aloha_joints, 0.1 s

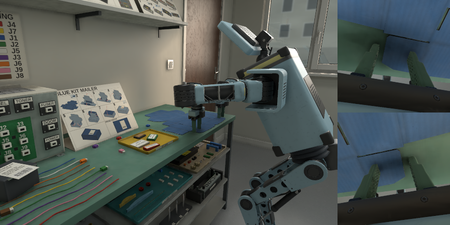R joints 98 47 -76 124 77 -92 75, 414 -176 16, -1 7 -100, -2 -100 -7, 51. L joints 117 48 -98 124 83 -78 76, 416 174 19, 0 -8 -100, -1 -100 8, 50. Torso joints 357. Base. Camera -158 1274 441, 56 -79 -26, -82 -58 0
[2.047, 0.841, -1.709, 2.165, 1.456, -1.364, 1.326, 0.45, 1.705, 0.825, -1.321, 2.164, 1.346, -1.613, 1.313, 0.46, 0.357, 0.000, 0.000, 0.000]

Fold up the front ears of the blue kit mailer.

[2.025, 0.835, -1.718, 2.151, 1.432, -1.350, 1.321, 0.45, 1.687, 0.824, -1.331, 2.153, 1.321, -1.597, 1.302, 0.46, 0.357, 0.000, 0.000, 0.000]
